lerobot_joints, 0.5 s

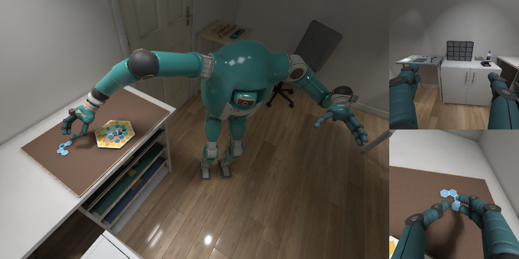R joints 133 71 125 97 -47 -50 -49, 263 -828 938, 44 -66 -61, -63 -71 31, 17, tips 0 -18 146, 12 16 147, -12 16 146. L joints 21 56 22 143 -118 46 -76, 470 217 1111, 82 -57 -7, -57 -82 -3, 126, tips 0 75 145, 12 -74 147, -12 -74 147. Torso joints 427. Base. Camera 828 -376 1596, -64 11 -76, 11 99 5
{"right_j1.pos": 133.5, "right_j2.pos": 70.6, "right_j3.pos": 124.7, "right_j4.pos": 97.3, "right_j5.pos": -47.0, "right_j6.pos": -49.7, "right_j7.pos": -49.1, "right_grip.pos": 14, "right_thumb_x.pos": 0.0, "right_thumb_y.pos": -17.8, "right_thumb_z.pos": 145.5, "right_index_x.pos": 11.5, "right_index_y.pos": 16.2, "right_index_z.pos": 147.0, "right_middle_x.pos": -11.5, "right_middle_y.pos": 16.5, "right_middle_z.pos": 146.5, "left_j1.pos": 21.2, "left_j2.pos": 56.2, "left_j3.pos": 21.7, "left_j4.pos": 143.3, "left_j5.pos": -118.5, "left_j6.pos": 45.7, "left_j7.pos": -75.7, "left_grip.pos": 100, "left_thumb_x.pos": 0.0, "left_thumb_y.pos": 75.2, "left_thumb_z.pos": 145.4, "left_index_x.pos": 11.5, "left_index_y.pos": -74.1, "left_index_z.pos": 146.5, "left_middle_x.pos": -11.5, "left_middle_y.pos": -74.1, "left_middle_z.pos": 146.5, "t1.pos": 427.1, "forward.pos": 0.0, "left.pos": 0.0, "turn_left.pos": 0.0}

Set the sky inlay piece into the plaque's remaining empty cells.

{"right_j1.pos": 127.4, "right_j2.pos": 72.6, "right_j3.pos": 133.9, "right_j4.pos": 83.9, "right_j5.pos": -44.7, "right_j6.pos": -31.0, "right_j7.pos": -38.7, "right_grip.pos": 14, "right_thumb_x.pos": 0.0, "right_thumb_y.pos": -17.6, "right_thumb_z.pos": 145.9, "right_index_x.pos": 11.5, "right_index_y.pos": 16.1, "right_index_z.pos": 147.1, "right_middle_x.pos": -11.5, "right_middle_y.pos": 16.6, "right_middle_z.pos": 146.5, "left_j1.pos": 21.1, "left_j2.pos": 56.2, "left_j3.pos": 21.7, "left_j4.pos": 143.3, "left_j5.pos": -118.5, "left_j6.pos": 45.7, "left_j7.pos": -75.7, "left_grip.pos": 100, "left_thumb_x.pos": 0.0, "left_thumb_y.pos": 75.2, "left_thumb_z.pos": 145.4, "left_index_x.pos": 11.5, "left_index_y.pos": -74.1, "left_index_z.pos": 146.5, "left_middle_x.pos": -11.5, "left_middle_y.pos": -74.1, "left_middle_z.pos": 146.5, "t1.pos": 426.8, "forward.pos": -0.1, "left.pos": -0.1, "turn_left.pos": 0.0}
